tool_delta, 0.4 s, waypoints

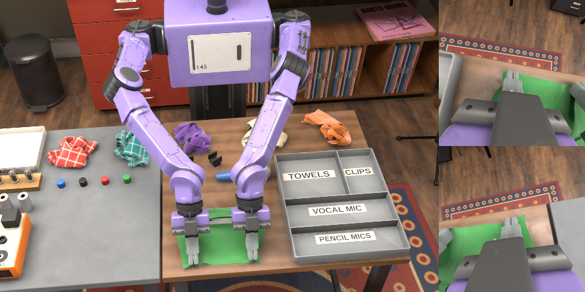R -94 1158 710, 4 81 -59, -100 -1 -8, 2. L 59 1158 721, 4 81 -59, -100 -1 -8, 1. Base. Camera 1177, -2 72 69, 100 2 0

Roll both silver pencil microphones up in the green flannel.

R505499479501500500501 L505499477500500501499 B500500500
